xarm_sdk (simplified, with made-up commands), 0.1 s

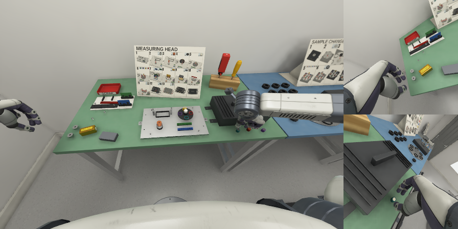R 424 -372 52, 0 0 -100, 26 -97 0, 26, tips 16 26 124, 24 67 126, 6 68 125, -10 40 66, -21 39 60. L 396 455 188, 0 1 -100, -98 -21 0, 12, tips 15 -33 124, 24 -61 126, 6 -61 125, -10 -40 66, -22 -39 60. Base. Head -5 49. Camera 128 -6 509, 65 -5 -76, -8 -100 0
right.set_servo_cartesian([424.1, -371.9, 51.9, -179.9, -0.2, 15.0])
right.set_gripper_position(232)
right.move_thumb(15.5, 26.4, 124.2)
right.move_index(24.1, 67.2, 125.6)
right.move_middle(6.4, 67.9, 125.0)
right.move_ring(-9.9, 40.1, 65.9)
right.move_little(-21.3, 39.4, 59.6)
left.set_servo_cartesian([395.5, 454.7, 187.9, -179.8, 0.3, -78.1])
left.set_gripper_position(110)
left.move_thumb(14.8, -33.3, 124.3)
left.move_index(24.0, -60.6, 125.6)
left.move_middle(6.2, -60.7, 125.3)
left.move_ring(-9.8, -40.2, 66.3)
left.move_little(-21.6, -39.1, 59.9)
base.move(0.0, 0.0, 0.0)
head.move(-4.6, 49.1)

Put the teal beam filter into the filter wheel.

right.set_servo_cartesian([424.2, -371.8, 48.6, -180.0, -0.1, 14.9])
right.set_gripper_position(233)
right.move_thumb(15.5, 26.3, 124.1)
right.move_index(24.1, 67.3, 125.5)
right.move_middle(6.5, 68.0, 125.0)
right.move_ring(-9.9, 40.0, 65.9)
right.move_little(-21.0, 39.5, 59.6)
left.set_servo_cartesian([395.1, 454.5, 188.3, -179.8, 0.3, -78.2])
left.set_gripper_position(113)
left.move_thumb(14.8, -33.1, 124.3)
left.move_index(24.1, -61.0, 124.9)
left.move_middle(6.2, -60.9, 125.3)
left.move_ring(-9.9, -40.2, 66.3)
left.move_little(-21.4, -39.2, 60.0)
